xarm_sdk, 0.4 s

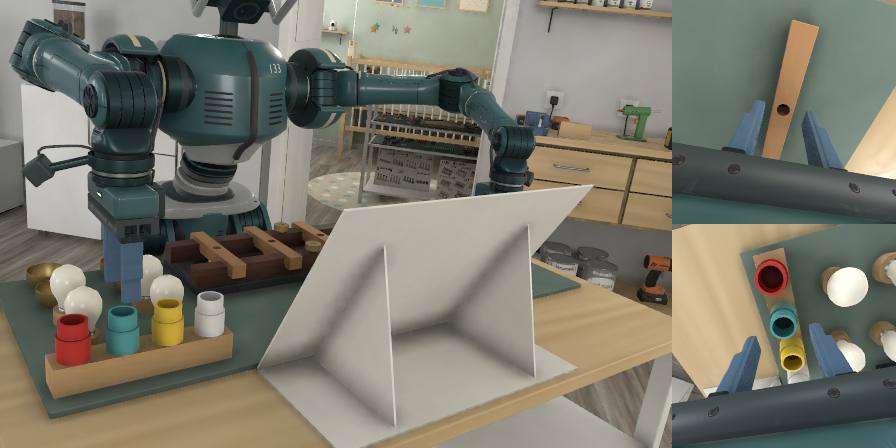R 596 -404 132, 0 0 -100, -100 2 0, 54. L 526 345 53, 0 0 -100, 100 -1 0, 42. Base. Camera 1290 -630 444, -76 58 -30, 58 81 10
right.set_servo_cartesian([595.7, -403.9, 131.7, -179.9, 0.1, -91.0])
right.set_gripper_position(417)
left.set_servo_cartesian([525.7, 345.2, 53.0, 179.7, 0.2, 89.4])
left.set_gripper_position(321)
base.move(0.0, 0.0, 0.0)

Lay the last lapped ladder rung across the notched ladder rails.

right.set_servo_cartesian([595.8, -403.7, 131.9, -179.9, 0.1, -91.0])
left.set_servo_cartesian([525.9, 343.8, 33.8, 179.7, 0.1, 89.3])
base.move(-0.1, 0.0, 0.0)
